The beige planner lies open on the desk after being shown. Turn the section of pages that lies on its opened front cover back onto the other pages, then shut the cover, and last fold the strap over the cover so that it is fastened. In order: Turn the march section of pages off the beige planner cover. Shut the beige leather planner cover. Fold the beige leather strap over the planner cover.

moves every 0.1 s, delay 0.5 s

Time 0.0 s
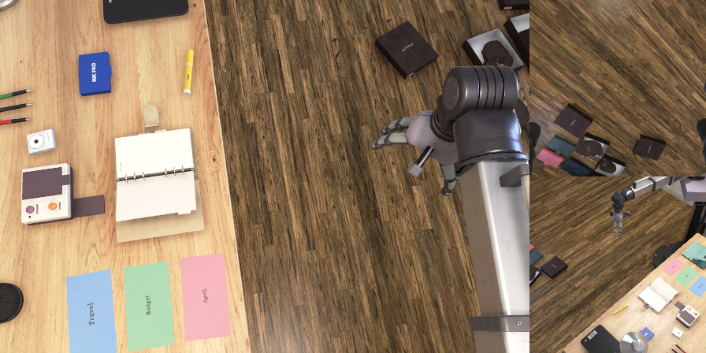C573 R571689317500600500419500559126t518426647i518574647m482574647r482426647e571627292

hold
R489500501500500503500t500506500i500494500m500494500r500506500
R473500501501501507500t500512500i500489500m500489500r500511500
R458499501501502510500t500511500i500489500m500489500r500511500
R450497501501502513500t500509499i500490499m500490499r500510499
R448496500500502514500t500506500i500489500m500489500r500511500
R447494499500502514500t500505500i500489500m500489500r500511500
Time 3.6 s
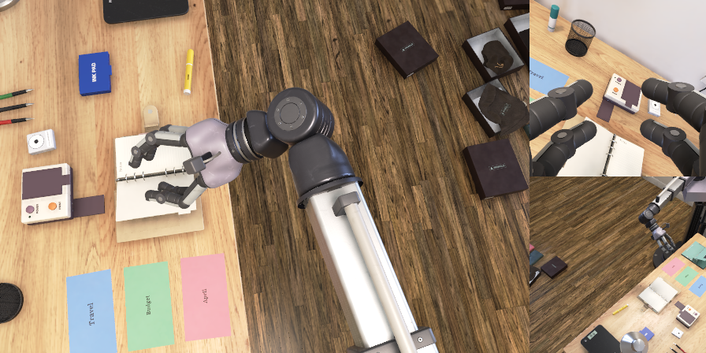C573 R460658300413547486462453580036t518474647i518526647m482526647r482474646e521629284

R500527500e499522500
R500527500e499522500
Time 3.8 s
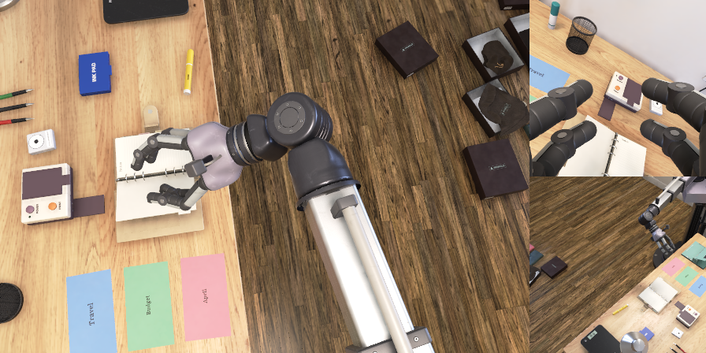C573 R460662300413547486462453580036t518474647i518526647m482526647r482474646e521633284

R500525500e500522501
R500524500e500522501
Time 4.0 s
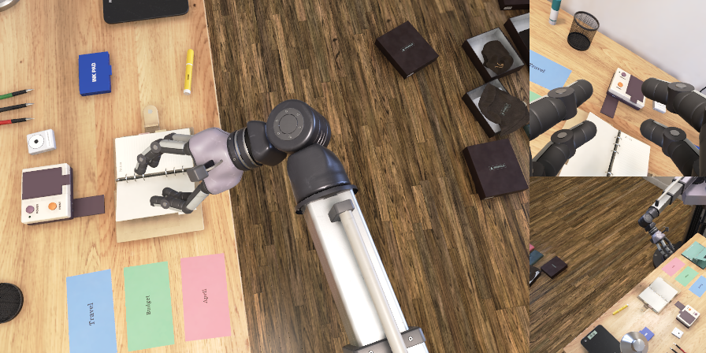C573 R460667300413548487462454580036t518474647i518526647m482526647r482474646e521638284

R500524500e500522501
R500526500e499522501
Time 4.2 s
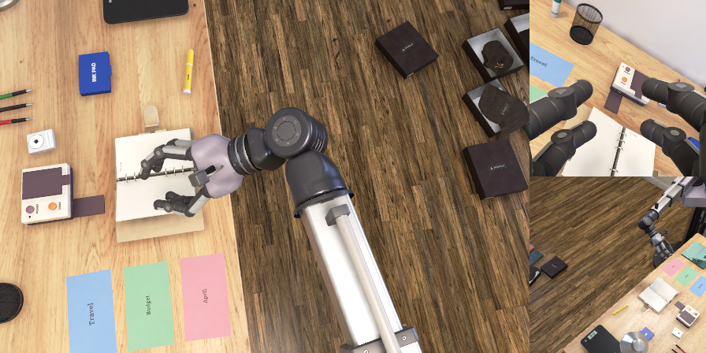C573 R460673300414549487462454580036t518474647i518526647m482526647r482474646e521643284

R500527500e499522500
R500526500e499522501
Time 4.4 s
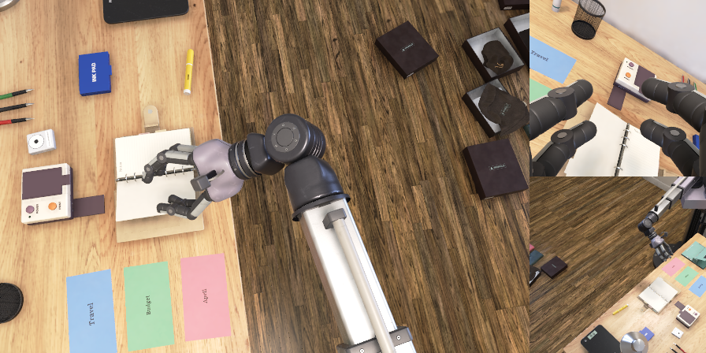C573 R460678300414549487461454580036t518474647i518526647m482526647r482474646e521648284

R500526500e500522501
R500525500e500522501
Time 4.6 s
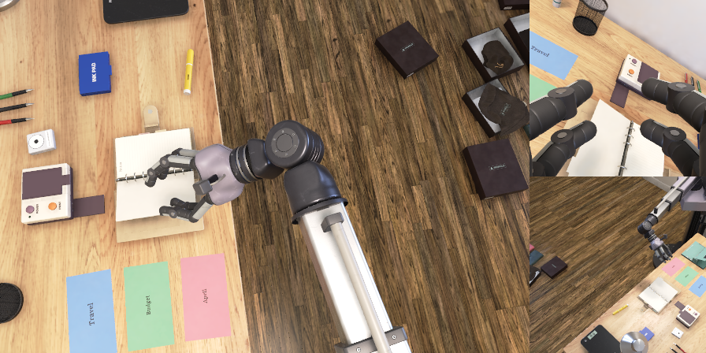C573 R460683300414548487462454580036t518474647i518526647m482526647r482474646e521653284

R500525500e500522501
R500526500e500522501
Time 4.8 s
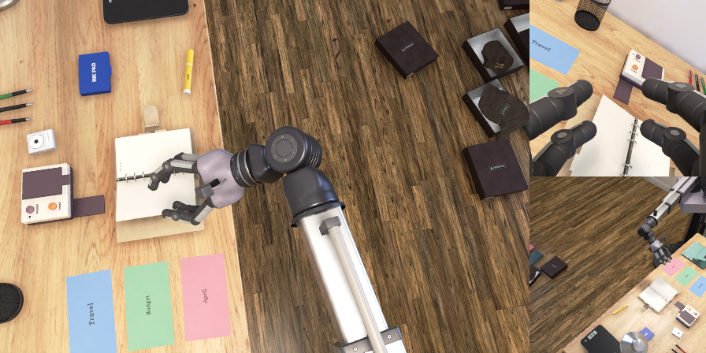C573 R460688300414549487461454580036t518474647i518526647m482526647r482474646e521658284

R500525500e500522501
R500524500e500522501
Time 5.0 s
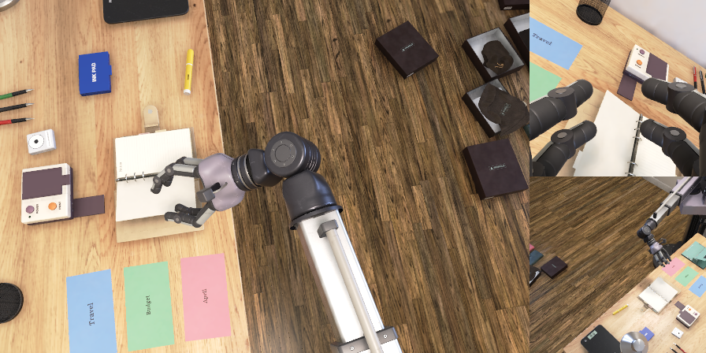C573 R460693300414549487461454580036t518474647i518526647m482526647r482474646e521663284

R500525500e500522501
R500526500e500522501
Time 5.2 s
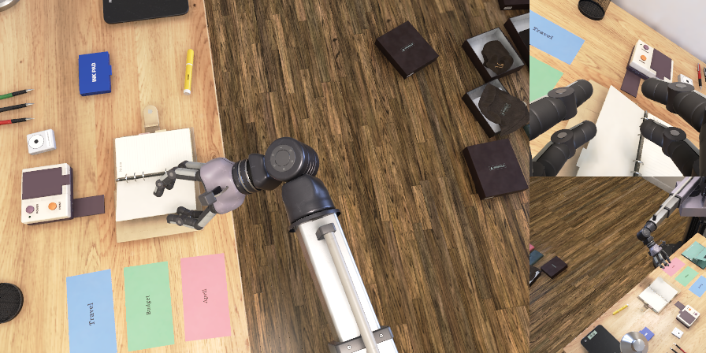C573 R460698300414549487461454580036t518474647i518526647m482526647r482474646e521668284

R500525500e500522501
R500525500e500523501
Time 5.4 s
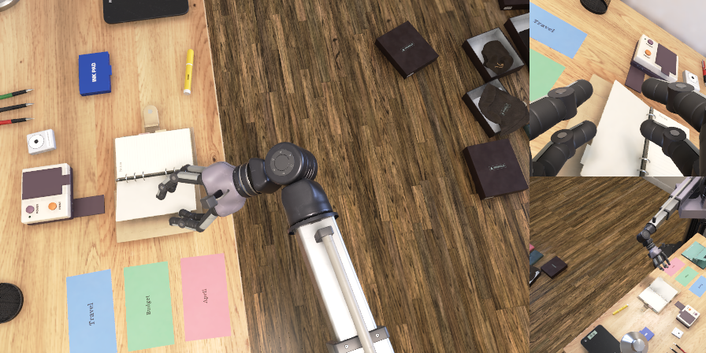C573 R460703300414549487461454580036t518474647i518526647m482526647r482474646e521673284

R500522501e501522501
R500518500e502522501
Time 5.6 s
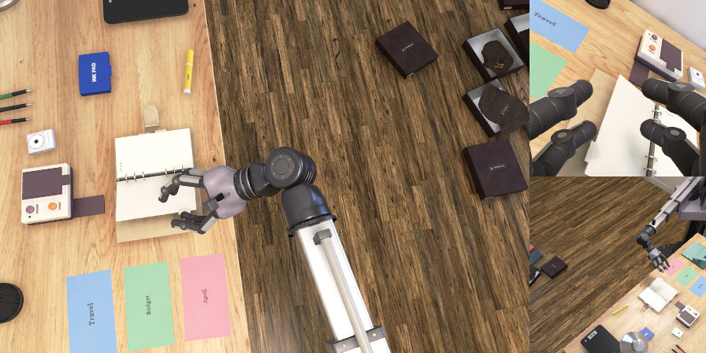C573 R460708300414549487462454580036t518474647i518526647m482526647r482474646e521678284

R500514500e501516500
R500507500e501508500
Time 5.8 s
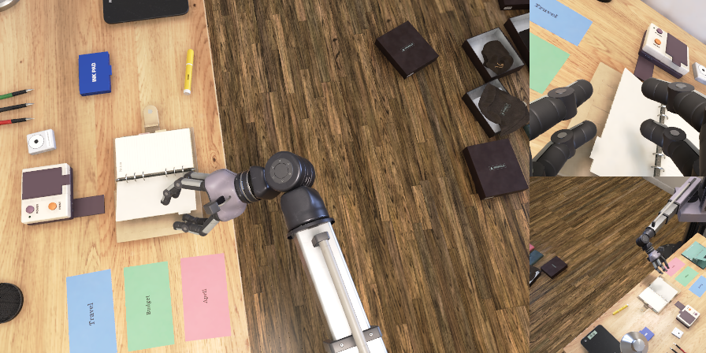C573 R460713300414549487461454580036t518474647i518526647m482526647r482474646e521683284

hold
hold
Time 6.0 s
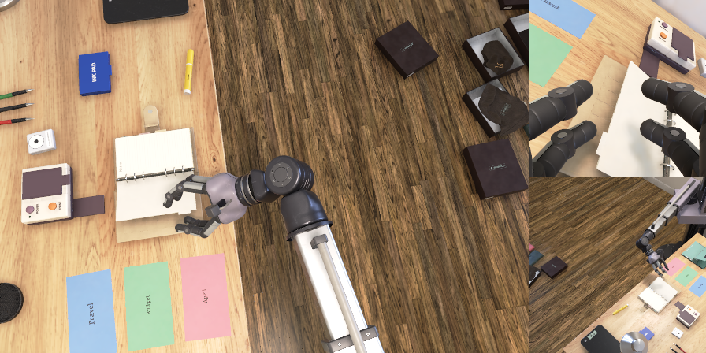C573 R460717300413548487462454580036t518474647i518526647m482526647r482474646e521688284

R499509503501500495500
R498517506501500491500
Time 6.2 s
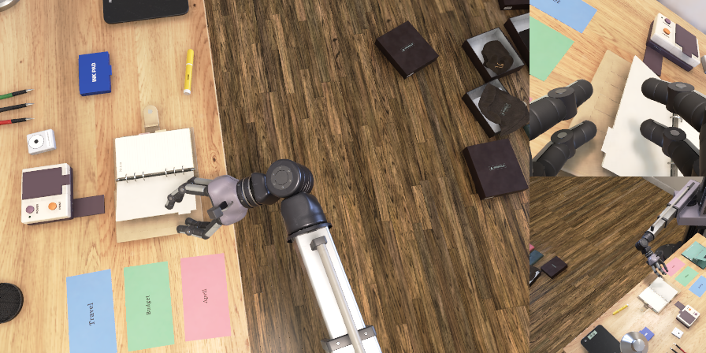C573 R460721300413547486462453580036t518474647i518526647m482526647r482474646e521692284

R497517508501500490500
R497514509501500492500
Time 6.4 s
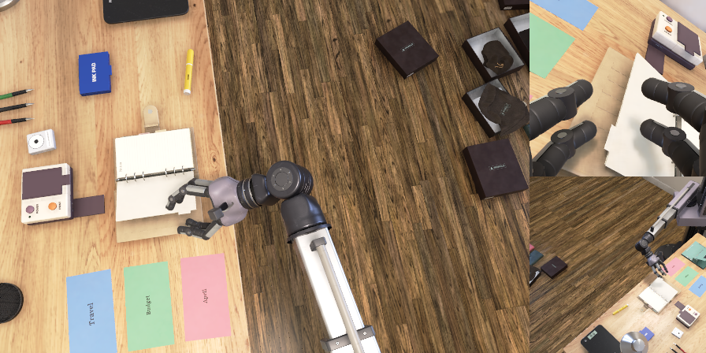C573 R460721300413547486462453580036t518474647i518526647m482526647r482474646e521692284

R496509511501500495500
R497503514
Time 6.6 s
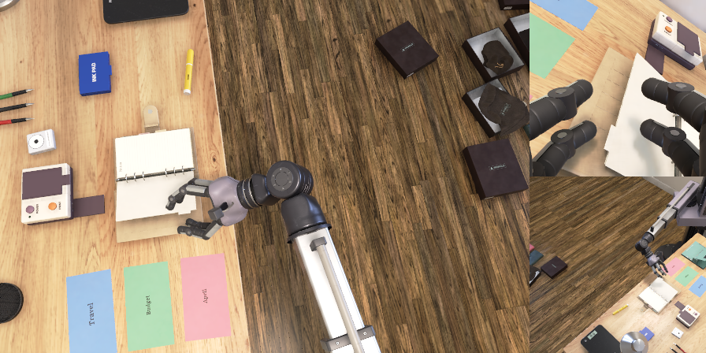C573 R460723300414549487461454580036t518474647i518526647m482526647r482474646e520692285

R499497515499500502500
R500492515497501505500
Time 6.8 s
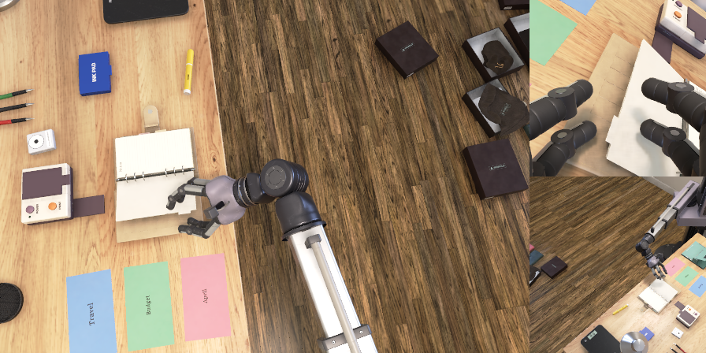C573 R459726302418556487458456579036t518474647i518526647m482526647r482474646e518692286

R501483516494503509500
R502476517490505513500
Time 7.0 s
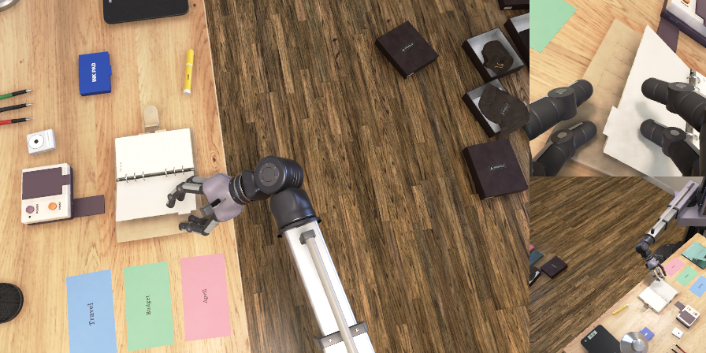C573 R458729304420559487456458579036t518474647i518526647m482526647r482474646e516692288

R502475519487506513500
R501478521486506510500
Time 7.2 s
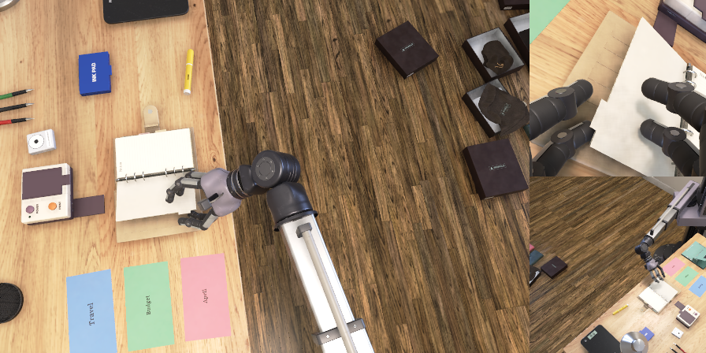C573 R458728307420558487456458579036t518474647i518526647m482526647r482474646e516692292

R500482523484507507500
R500485523483507505500
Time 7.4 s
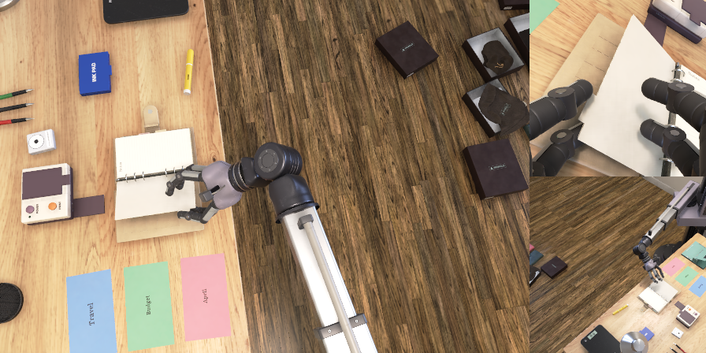C573 R458725311416553486460458582036t518474647i518526647m482526647r482474646e517692295

R499490523482507503500
R498494522482506501500
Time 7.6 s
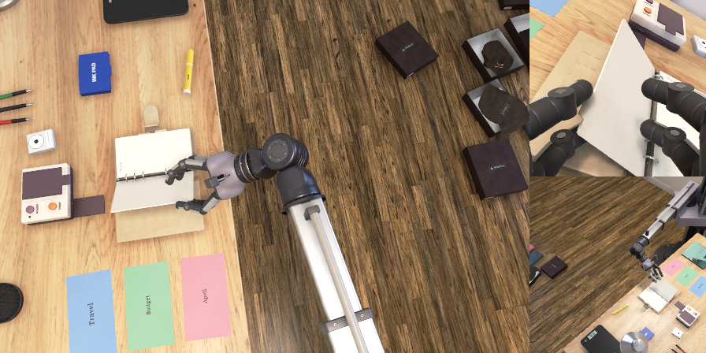C573 R458719315411544486468463587036t518474647i518526647m482526647r482474646e520692299

R497497521482506499500
R497501520482506497500
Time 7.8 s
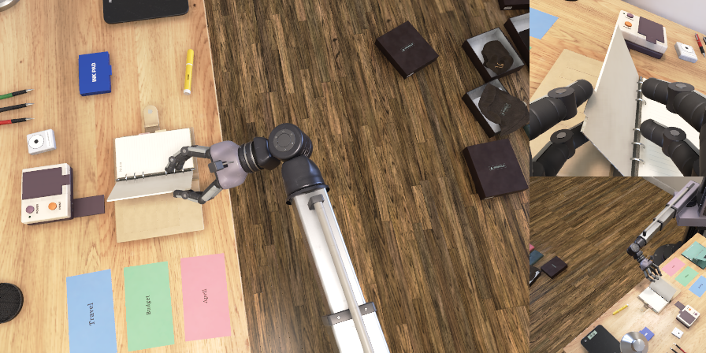C573 R458715320408537485474472592036t518474647i518526647m482526647r482474646e522692304

R496503518483506496500
R496505518483506495500
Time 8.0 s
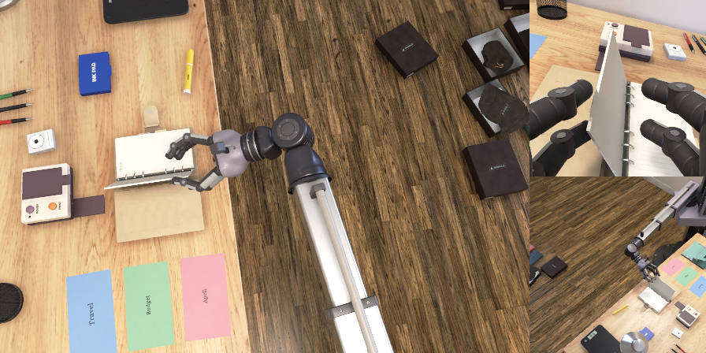C573 R458713325407533486479484597036t518474647i518526647m482526647r482474646e522692309

R494509520484507493500
R493515524486507490500
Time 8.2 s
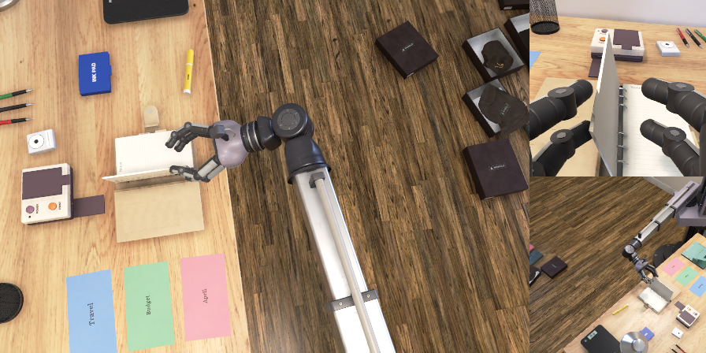C573 R457712329406532485484498599036t518474647i518526647m482526647r482474646e522692314

R492522524489506487500
R492526521492505485500
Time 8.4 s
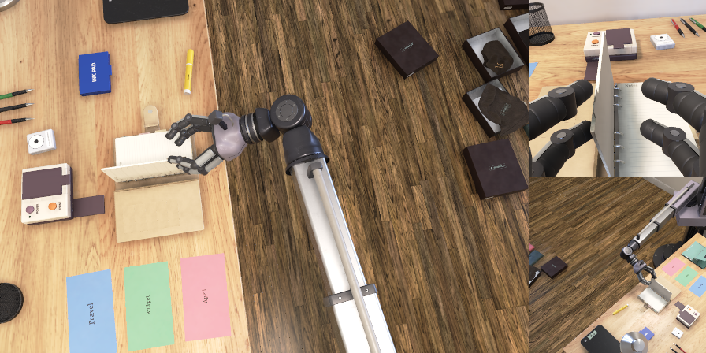C573 R457712333407533485488511599036t518474647i518526647m482526647r482474646e521692318

R493525517495504485500
R496522516498503487500
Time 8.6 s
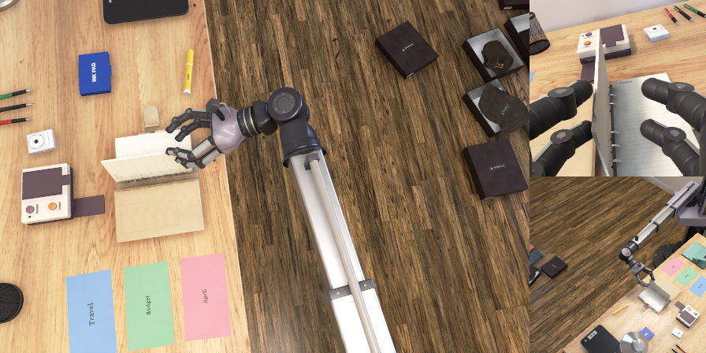C573 R456714337408536485494523597036t518474647i518526647m482526647r482474646e519692322

R500514516499501491500
R504506516
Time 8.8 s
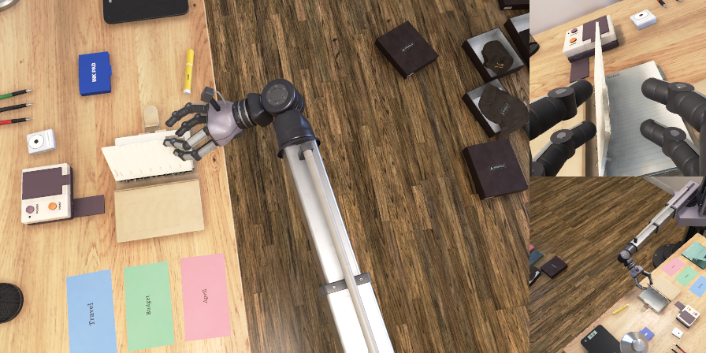C573 R454719343411543486501532595036t518474647i518526647m482526647r482474646e516692327

R509500515501500500500
R513496510503499503500
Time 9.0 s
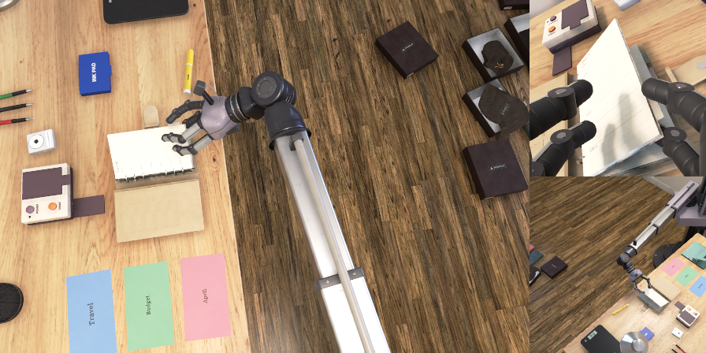C573 R452724347416552487507536593036t518474647i518526647m482526647r482474646e511692331

R516490495506496507500
R517486479509493510500
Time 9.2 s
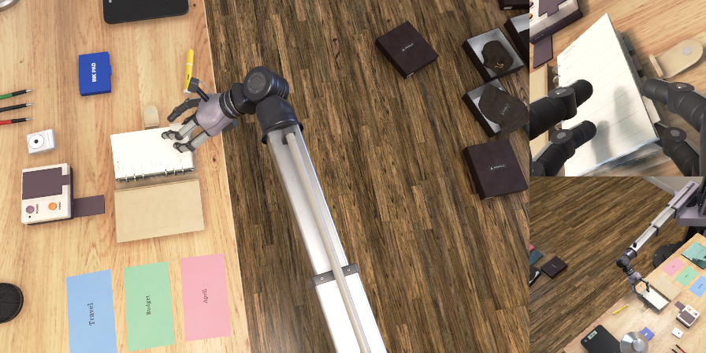C573 R452728350420558487511536593036t518474647i518526647m482526647r482474646e509692334

R513487466515490509500
R507492459520488508500
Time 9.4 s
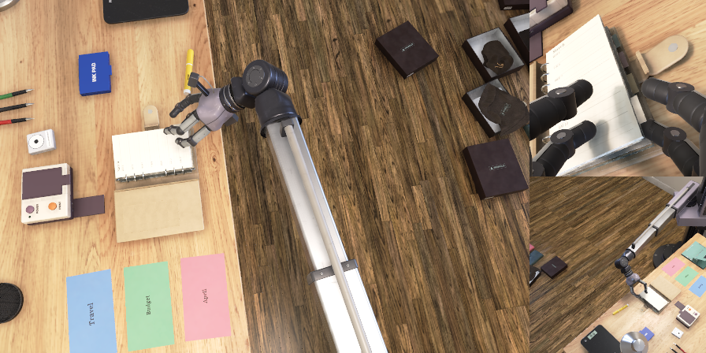C573 R454728353420558487511536593036t518474647i518526647m482526647r482474646e510692337

R502496454522487506500
R501499451521487504500
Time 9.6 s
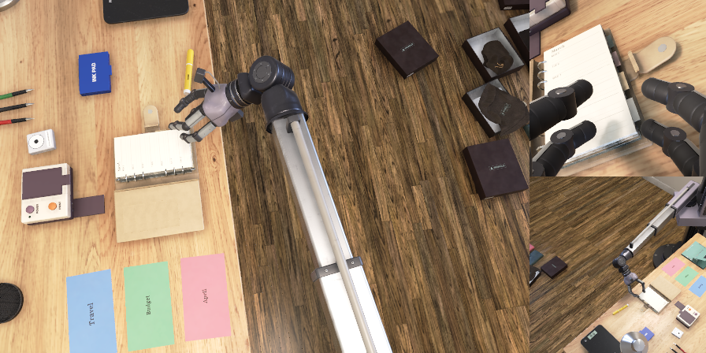C573 R456727354418556488509534594036t518474647i518526647m482526647r482474646e512692338

R501501449519489502500
R501502448518490502500
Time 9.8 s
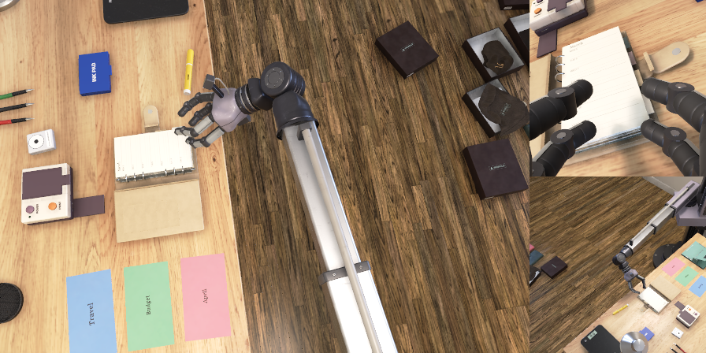C573 R460723346415550487498523597036t518474647i518526647m482526647r482474646e519692330

R499503449517490501500
R498505450517489500500
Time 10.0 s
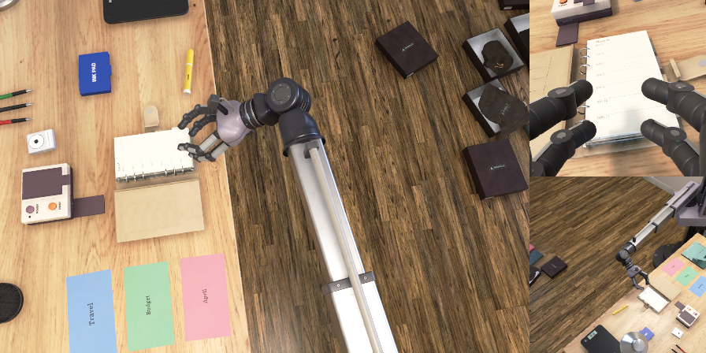C573 R461722337414549487489506599036t518474647i518526647m482526647r482474646e520692321

R497506452518489499500
R497508454517489498500
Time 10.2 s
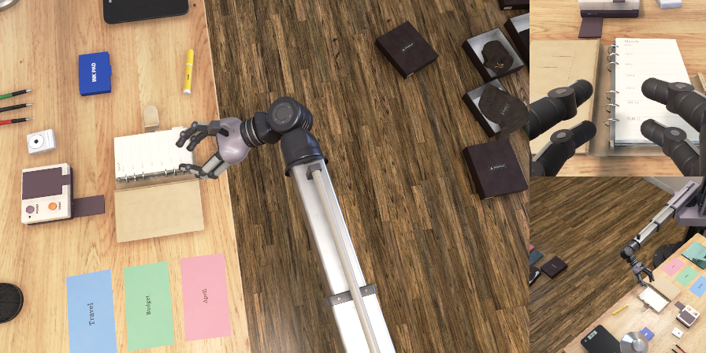C573 R461722326414549487480491598036t518474647i518526647m482526647r482474646e521692310

R498512463513491495500
R499514473510494493500
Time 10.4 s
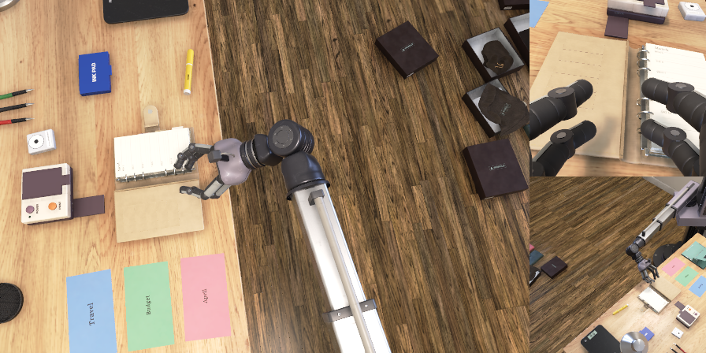C573 R461723314414550487473478594036t518474647i518526647m482526647r482474646e521692298

R499510487505497495500
hold
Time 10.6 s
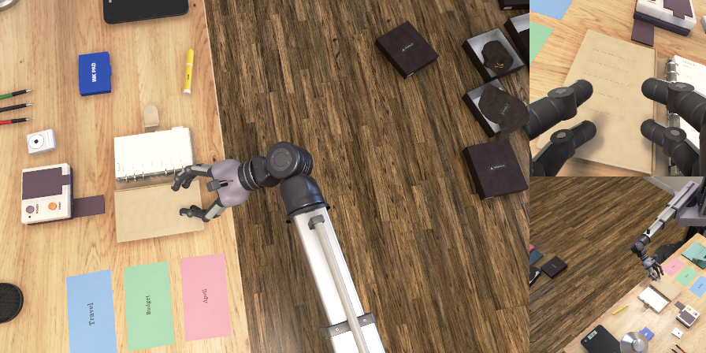C573 R461724304416552487466466588036t518474647i518526647m482526647r482474646e520692288

hold
R500500500500500500500
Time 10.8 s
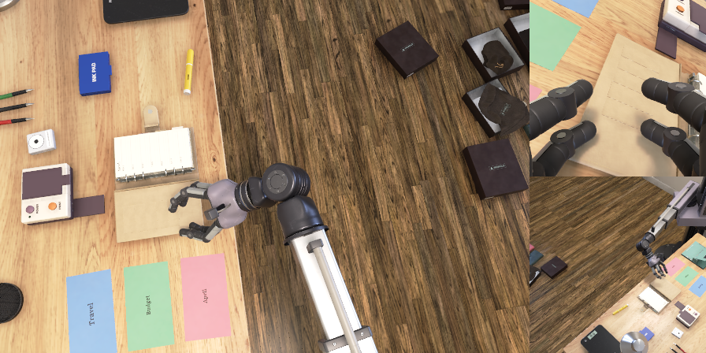C573 R460727295418556487458458581036t518474647i518526647m482526647r482474646e519692280

R500501500
R499506501501500497500
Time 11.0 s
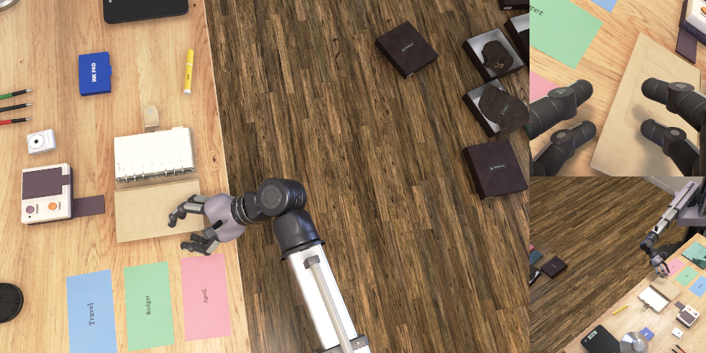C573 R460729292421560488455456578036t518474647i518526647m482526647r482474646e517692276

R499510502501500494500
R498511503501500493500
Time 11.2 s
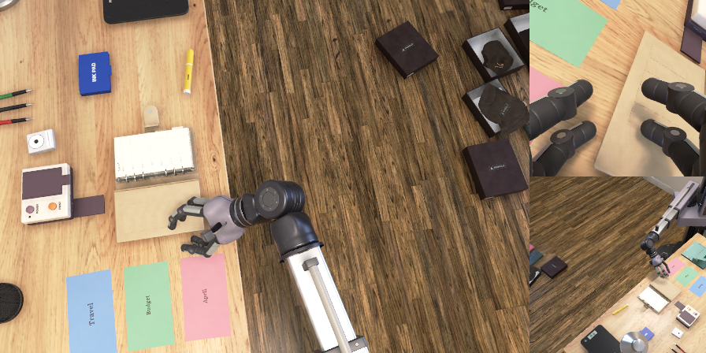C573 R460729292421560487454457578036t518474647i518526647m482526647r482474646e517692276

R498508505500500495500
R498504507
R499500509500500500500
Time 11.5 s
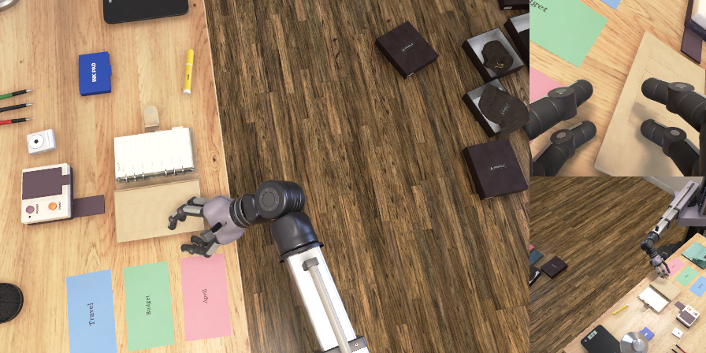C573 R460730292422561488454457578036t518474647i518526647m482526647r482474646e517692276

R500495507500500503500
R501490504499501507500
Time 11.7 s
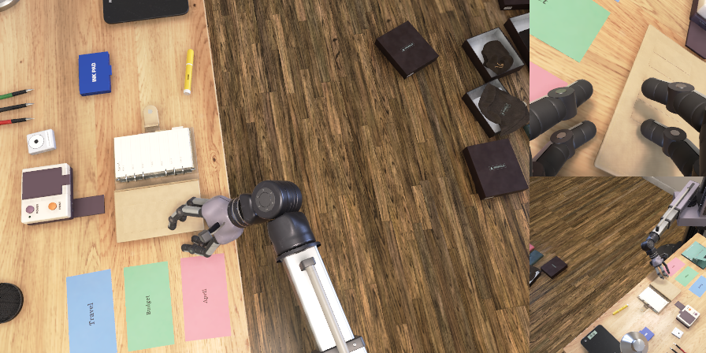C573 R460732293425565488452458577036t518474647i518526647m482526647r482474646e515692277

R503483503497502510500
R504478505495502513500
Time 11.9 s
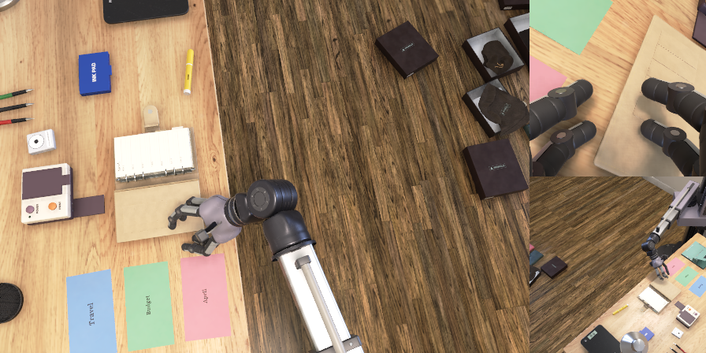C573 R460733293427567488451460577036t518474647i518526647m482526647r482474646e514692277

R504474510492503515500r500503500
R502472514491504515500
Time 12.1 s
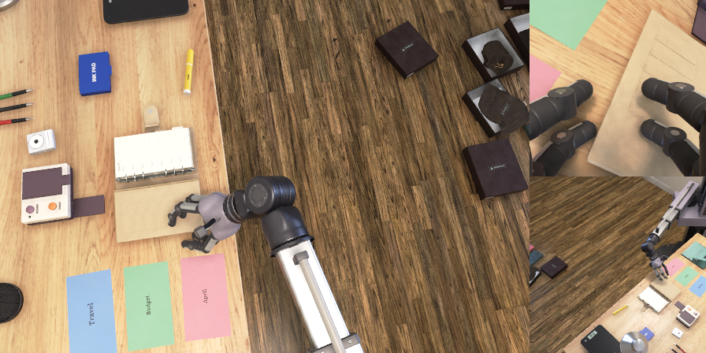C573 R459733296427567488451460577036t518474647i518526647m482526647r482473647e514692280

R502473519490504514500
R501474523488504513500r500503500
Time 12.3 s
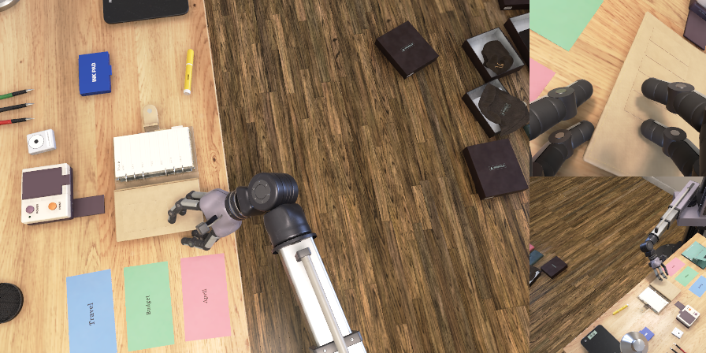C573 R460731296423562488454458578036t518474647i518526647m482526647r482472647e517692280

R500477527486505510500
R499480531484505508500r500502499
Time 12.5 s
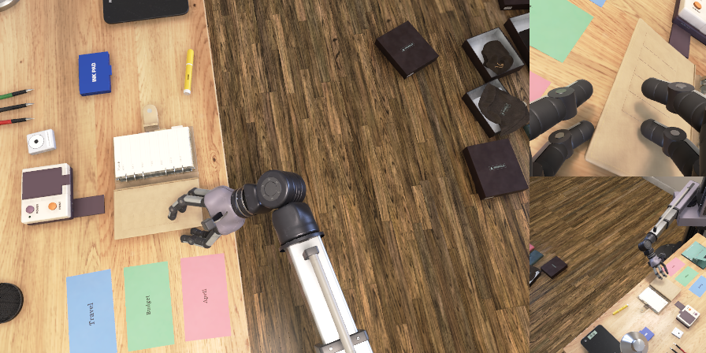C573 R460725297417554487460457581036t518474647i518526647m482526647r482472647e521692283

R497485533484505505500r500501499
R496489536483505503500r500500499
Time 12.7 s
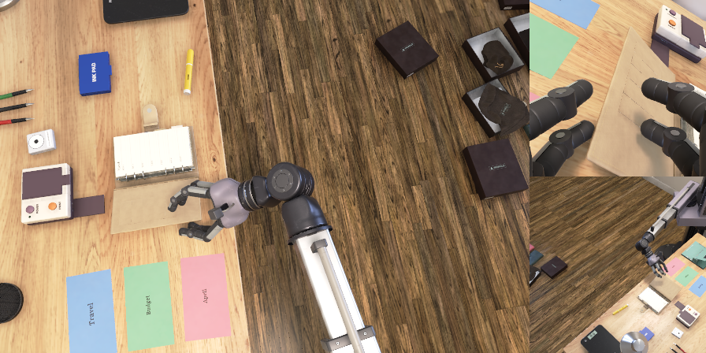C573 R461719301411544486467459585036t518474647i518526647m482526647r482473647e523692287

R496493534483504501500r500499500
R496496534483504499500
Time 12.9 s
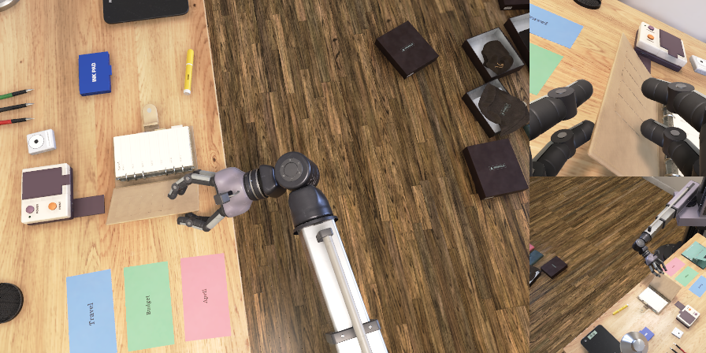C573 R461713306407535485473465590036t518474647i518526647m482526647r482474647e525692293

R495501531484505497500
R495505528484505495500r500499500
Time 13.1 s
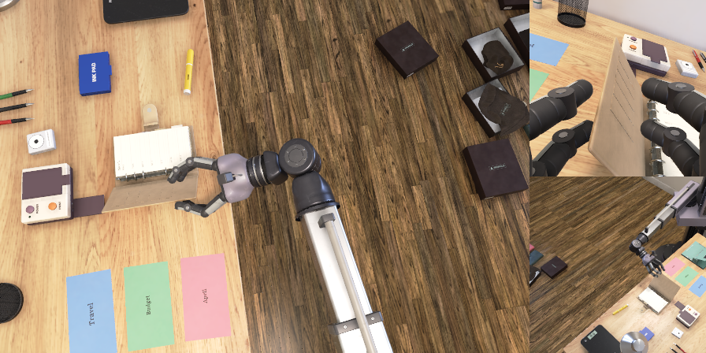C573 R460709313405528485478475594036t518474647i518526647m482526647r482475647e525692300

R494509528485505493500
R493513531486505491500
